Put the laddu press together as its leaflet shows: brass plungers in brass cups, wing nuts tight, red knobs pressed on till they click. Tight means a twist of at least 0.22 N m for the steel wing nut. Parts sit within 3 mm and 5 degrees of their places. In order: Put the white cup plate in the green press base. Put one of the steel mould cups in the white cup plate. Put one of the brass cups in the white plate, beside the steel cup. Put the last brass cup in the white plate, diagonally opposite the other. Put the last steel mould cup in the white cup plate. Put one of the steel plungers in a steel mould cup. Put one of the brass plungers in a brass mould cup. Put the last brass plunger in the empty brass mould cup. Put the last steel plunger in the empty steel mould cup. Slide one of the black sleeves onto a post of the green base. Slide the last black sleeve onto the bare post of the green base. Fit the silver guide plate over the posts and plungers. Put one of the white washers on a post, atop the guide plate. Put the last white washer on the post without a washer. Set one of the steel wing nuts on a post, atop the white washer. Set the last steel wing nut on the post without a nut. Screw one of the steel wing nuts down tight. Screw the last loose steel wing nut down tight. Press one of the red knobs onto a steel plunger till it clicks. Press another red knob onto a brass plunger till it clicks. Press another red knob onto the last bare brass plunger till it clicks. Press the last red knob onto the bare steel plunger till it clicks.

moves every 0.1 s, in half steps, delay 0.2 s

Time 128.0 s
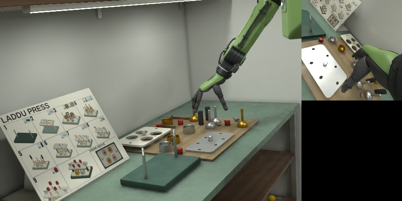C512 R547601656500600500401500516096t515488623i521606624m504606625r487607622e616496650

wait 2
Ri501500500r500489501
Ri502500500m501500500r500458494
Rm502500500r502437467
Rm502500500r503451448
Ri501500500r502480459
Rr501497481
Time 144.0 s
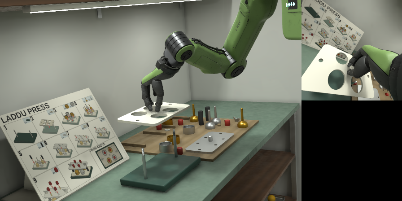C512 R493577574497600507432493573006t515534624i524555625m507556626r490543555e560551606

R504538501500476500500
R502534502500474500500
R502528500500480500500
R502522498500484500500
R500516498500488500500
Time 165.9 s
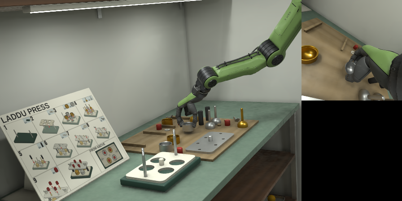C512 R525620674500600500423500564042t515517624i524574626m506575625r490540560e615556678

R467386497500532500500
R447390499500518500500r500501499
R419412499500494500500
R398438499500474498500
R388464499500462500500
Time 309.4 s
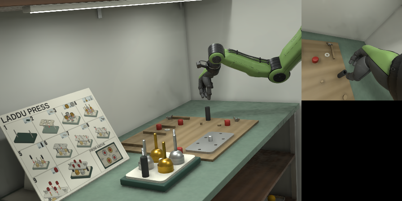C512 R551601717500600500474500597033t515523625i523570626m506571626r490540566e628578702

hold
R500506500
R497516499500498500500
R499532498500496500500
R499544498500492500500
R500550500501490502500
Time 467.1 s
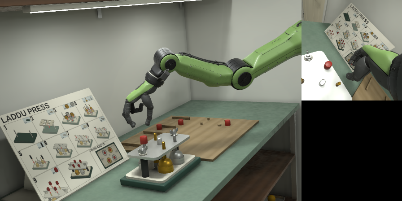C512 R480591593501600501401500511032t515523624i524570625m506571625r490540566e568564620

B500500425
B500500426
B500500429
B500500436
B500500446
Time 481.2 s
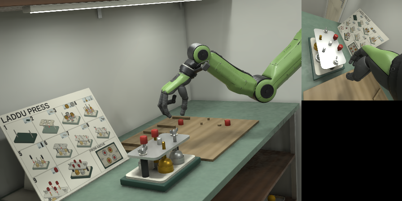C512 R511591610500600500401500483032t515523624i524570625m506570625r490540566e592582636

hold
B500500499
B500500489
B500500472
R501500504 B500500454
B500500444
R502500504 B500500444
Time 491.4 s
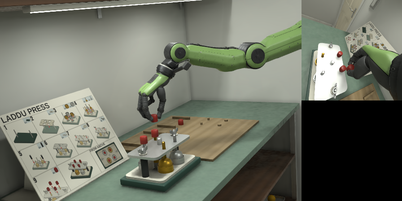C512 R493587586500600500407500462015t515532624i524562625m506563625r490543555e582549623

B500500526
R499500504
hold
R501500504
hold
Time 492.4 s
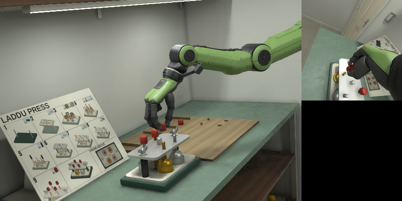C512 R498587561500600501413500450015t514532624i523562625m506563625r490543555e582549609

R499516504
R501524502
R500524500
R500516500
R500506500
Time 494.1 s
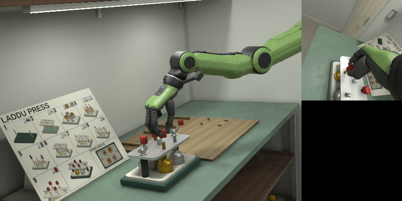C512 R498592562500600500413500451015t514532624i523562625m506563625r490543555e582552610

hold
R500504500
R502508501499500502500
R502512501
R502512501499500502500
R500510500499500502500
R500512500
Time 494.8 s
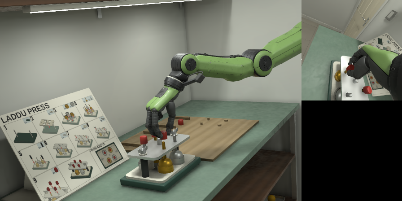C512 R498594562499600500413499451015t514532624i523562625m506563625r490543555e583554610

R500512500
R500512500
R500512500
R500510500
R500512500
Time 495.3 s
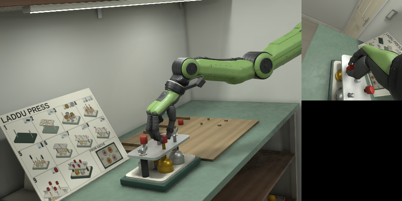C512 R498597562498600499413498451015t514532624i523562625m506563625r490543555e583556610

R500510500
R500510500
R502514499
R500518500t505525491m500486494
R500522500
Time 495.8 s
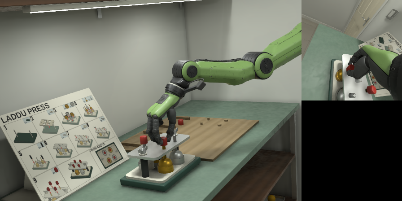C512 R498599562498600499413497451015t514532624i523562625m506563625r490543555e584557610

R500526500
R502530499
R502530499
hold
hold
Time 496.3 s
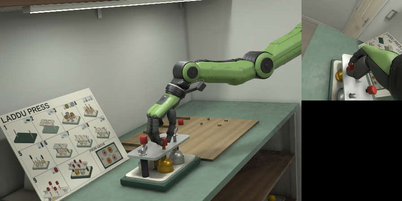C512 R498599562497600498413496451015t515532624i523562625m507563625r490543555e583557610

R500512500501500498500t503520493i499489496m499490496
R498498501500500500500t501507498i500496499m500497499
R498494501t500499500i500501500m500501500
R500492500t500498500i499502500m500502500
R500484500t500498500i499503500m500503500
R500474500t500497500i499504500m500504500
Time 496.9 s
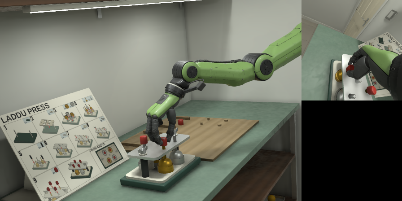C512 R498599562497600498413496451017t515531624i524562625m506563625r490543555e584558610

R501466502t500494500i500506500m500505500r500498505
R503464510t500495500i501504500r500499505
R504468530500504500500t500497500r500499505
R509480554500510500500i500501500r500499506
R512488582499516498500
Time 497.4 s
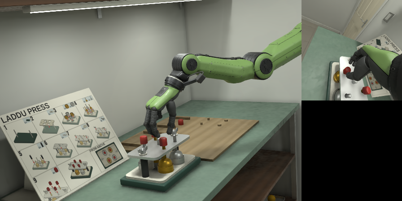C512 R498592563496600498413496451030t515524624i523569625m506570625r490541559e584557610

R516492603501522498500
R517494622501526498500r500500501
R519494630501532498500r500500501
R518496632499536498500
R518498632499538498500
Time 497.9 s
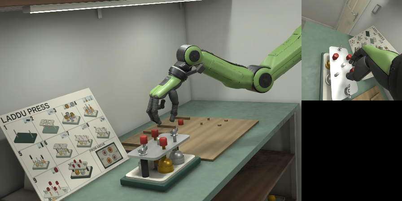C512 R501588585497600499406496466032t515523624i523570625m506570625r490540565e586571621

R519500634501540498500
R519500636501544498500
R519500636501546498500
R519502634501548498500
R519502636499552498500
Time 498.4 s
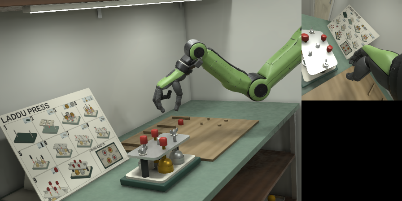C512 R506588619497600500400497500032t515523624i523570625m506570625r490540566e588582642

R520504633499554498500
R520504631499556498500
R519506630499556498500
R518508626501556498500
R519508621502556499500
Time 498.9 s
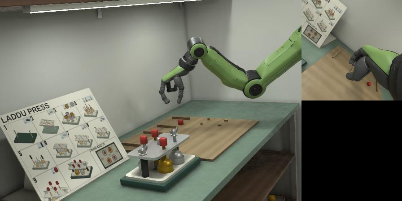C512 R511588653498600500411499546032t515523624i523570625m506570625r490540566e591582664

R520512617500556500500
R519514613500556500500
R518520611500556500500
R518526609499556498500
R517540599499552498500
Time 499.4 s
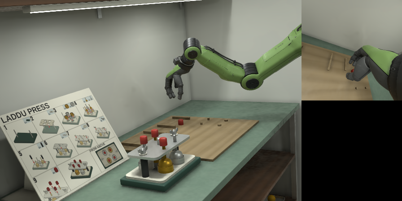C512 R516591684499600500445499584032t515523624i523570625m506570625r490540566e593577681

R515552585500544500500
R512562559502530499500
R507560531502514501500
R505548511
R502532501500500500500
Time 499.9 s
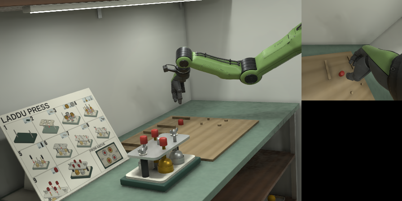C512 R519602708500600500485500599032t515523624i523570625m506570625r490540566e595574688

hold
R499504498
hold
hold
hold
hold
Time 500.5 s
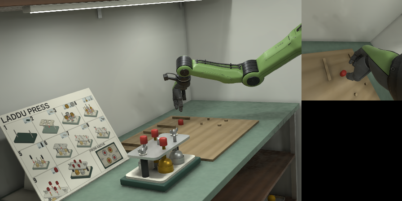C512 R520610709500600500486500599032t515523624i523570625m506570625r490540566e597576688

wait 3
R500506500
R500516500
R500532500500498500500
R500546500500496500500
R500552500500494500500
R499550498500492500500
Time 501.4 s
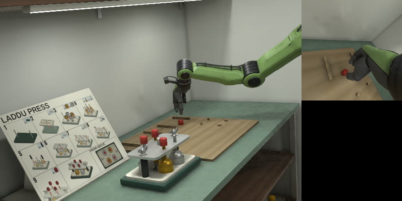C512 R520615709500600500485500599032t515523624i523570625m506570625r490540566e597577687

R499538498500492500500
R499524498
R500510500501498502500
hold
hold
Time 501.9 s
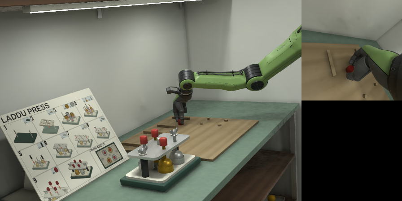C512 R520625709500600500480500598032t515523624i523570625m506570625r490540566e599581686

hold
R500500500t500505500i500496500m500495500
hold
Rt500505500i500496500m500495500
Rt500504500i500496500m500495500
Rt500504500i500496500m500495500
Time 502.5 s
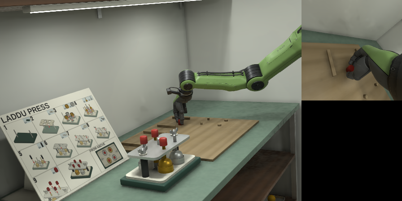C512 R519625709500600500480500598024t515527624i523567625m506566625r490540566e600581686

Rt500499500i500496500m500499500
Ri500496500m500501500
Rt500503499i500501500m500498499
Rt501515497i499497499m500493498r500500499
Rt502522493i499493497m499490496r500500497
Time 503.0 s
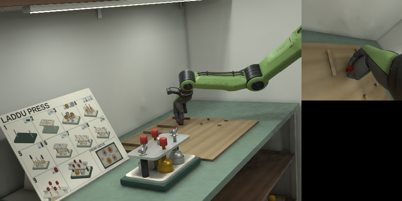C512 R520625709500600500480500598020t515527625i524562625m506564626r490540566e600581686

R500494500i499491497m499490496
R498486499500502500500t501519494i499490497m499489496r500500497
R498468499500504500500t501519494m500488495r500500497
R499448496500508500500t501520493i498489497
R499426488500504500500r500500497
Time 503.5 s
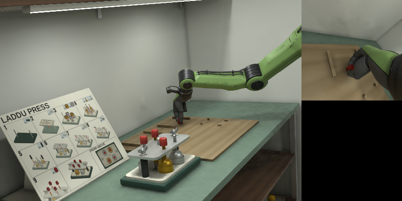C512 R519623709500600500481500598016t516531624i524562625m506562625r490540562e599580686

R497408476500498500500t501522493
R495400454499484498500t502522492m499488495r500501497
R492404427499468498500t502525491i498488496m499487494
R492422405500454500500t502527489i498487495m499485493r500501498
R491442394500448500500r500501499
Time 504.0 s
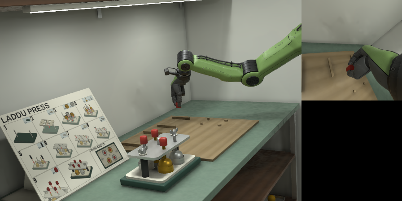C512 R518601702500600499476500597016t515531624i523562625m506562625r490541558e596576687

R490458389500444500500r500501499
R487468387500444500500r500501499
R486478383499444498500
R486484381499444498500
R487486377500444500500
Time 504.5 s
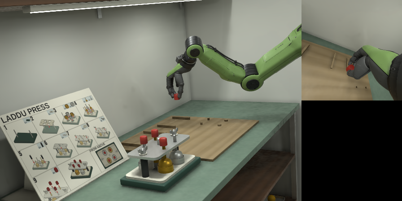C512 R516588674500600500433500574015t515532624i524562625m506562625r490543556e593579678

R487488373498444501500
R487490371498444501500
R486494369500446500500
R488496366500446500500
R487496364498448501500
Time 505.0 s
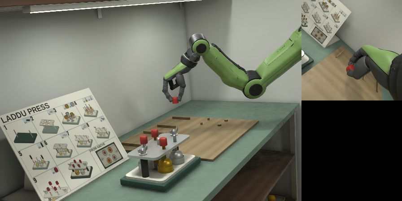C512 R513585642500600500405500532015t515532624i524562625m506562625r490543556e590582659

R488498366498452501500
R488500366498454501500
R490502366500456500500
R490504366500458500500
R490506376498464501500
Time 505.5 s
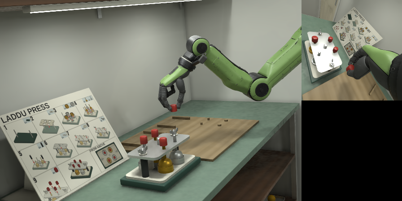C512 R509585608501600500401501487015t515532624i524562625m506562625r490543556e588580636

R492508390498470501500
R493514415498478501500
R496522441498486501500
R499526465498492501500
R498524486
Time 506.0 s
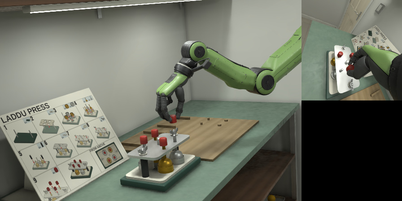C512 R507587581501600500408501461015t515532624i524562625m506562625r490543556e587572619

R499518498
R501510502
hold
R502500499
hold
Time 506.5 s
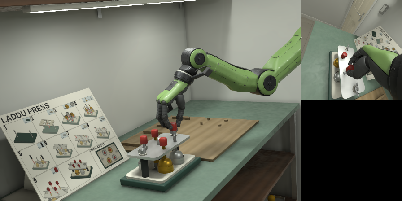C512 R507592577500600500409500458015t515532624i524562625m506562625r490543556e588572617

Rt501526490i498486495
hold
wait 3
R501504502501500502500
R501508502
R503510503499500502500
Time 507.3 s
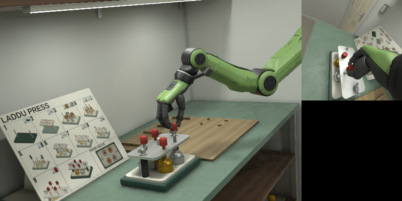C512 R507592577501600500409500458015t515532624i524562625m506562625r490543556e588573617

R503508503
R503508503499500502500
R501510502499500502500
R500510500
R500510500
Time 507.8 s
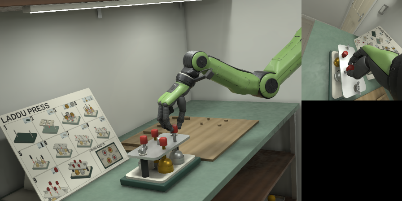C512 R507594578498600499409498458015t515532624i524562625m506562625r490543556e590575618

R500510500
R500510500
R500510500
R500510500
R500510500
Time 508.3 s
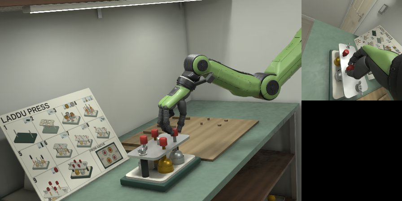C512 R507597578498600499409497458015t515532624i524562625m506562625r490543556e591577618

R500510500
R500512500
R500516500
R500520500
R500522500
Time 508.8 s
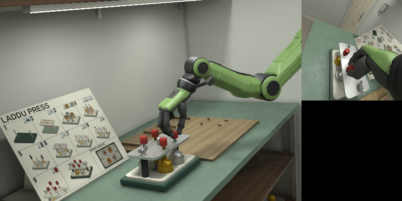C512 R507599578497600499409497458015t515532624i524561625m506562625r490543556e591578618

R500526500
R500530500
hold
hold
R498512501501500498500t501513496i498493498m500492497
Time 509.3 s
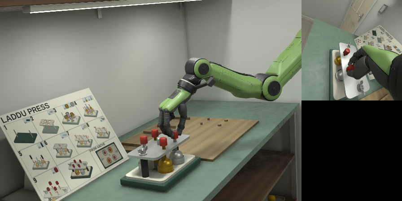C512 R507599578496600498409496458014t515532624i524561625m506562625r490543556e592578619

R498498501500500500500t501500500i500499500m500499500
R498494499t500499500i500501500m500501500
R500492500t500498500i500503500m500503500
R500486500t500498500i500504500m500504500
R500478500t500493500i500508500m500508500r500499502
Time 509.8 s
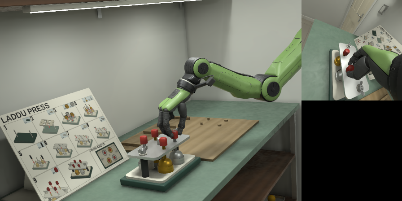C512 R507599578496600498409496458018t515529624i524562625m505563625r490543556e592578619

R500464500t500485500i500515500m500515500r500499505
R500450500t500483500i500517500m500517500r500499505
R499434498m501512500r500499506
R501424498r500499505
R502428499501498498500r500499504
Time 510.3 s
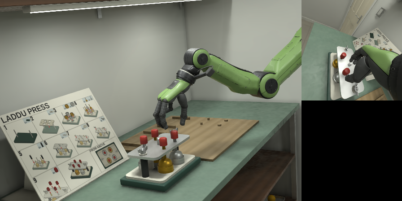C512 R507589578496600498409496458053t515513625i524581625m506582625r490541561e590575618

R500440500503498497500
R498462501503500495500r500500501
R500480500503500495500
R500494500
hold
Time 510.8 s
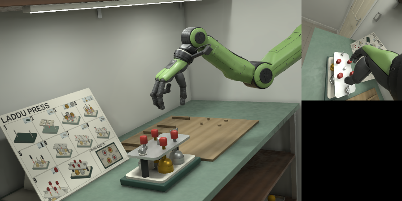C512 R507574578499600500409499458060t515509624i524584625m506585625r490540566e585566616

hold
hold
hold
hold
hold
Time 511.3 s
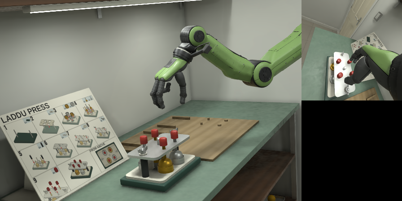C512 R507574578499600500410499457060t515509624i524584625m506585625r490540566e584564616

hold
hold
hold
hold
hold
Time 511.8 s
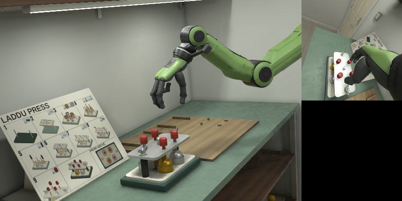C512 R507574578499600500410499457060t515509624i524584625m506585625r490540566e584564616

done
